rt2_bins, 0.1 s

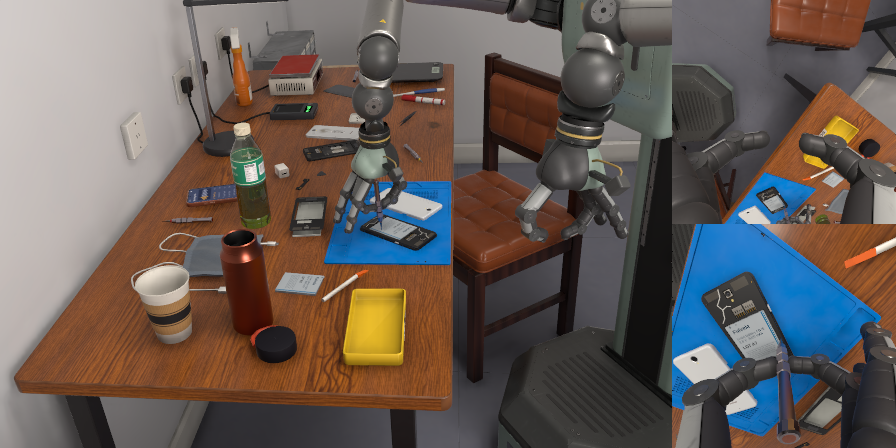R 539 -161 72, 0 -2 -100, 100 9 -1, 5, tips 0 -13 129, 23 81 144, 0 10 131, -23 81 144. L 473 287 217, 18 1 -98, 98 -2 18, 26, tips 0 23 129, 23 -102 129, 0 -21 131, -23 -102 129. Base. Camera 1066 996 770, -30 -81 -49, -92 39 -8

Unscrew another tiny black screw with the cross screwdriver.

0 128 125 127 128 128 112 255 128 128 128 128 128 128 128 128 128 128 128 128 128 128 128 128 128 128 201 128 128 128 128 128 128 128 128 128 128 128 128 128 128 128
